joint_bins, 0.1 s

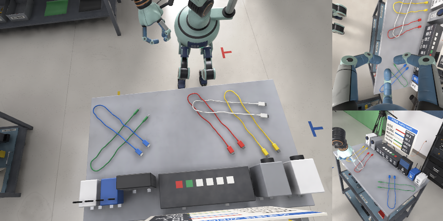R joints 45 18 39 40 110 -17, 488 -203 297, 30 36 -88, 94 -24 22, 30, tips 0 -23 133, 20 12 133, -20 11 132. Torso joints 20. Base. Camera 1072 -140 948, -39 -7 -92, -1 100 -7

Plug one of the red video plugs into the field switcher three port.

128 129 127 128 128 128 54 128 128 128 128 128 128 128 128 128 128 136 125 129
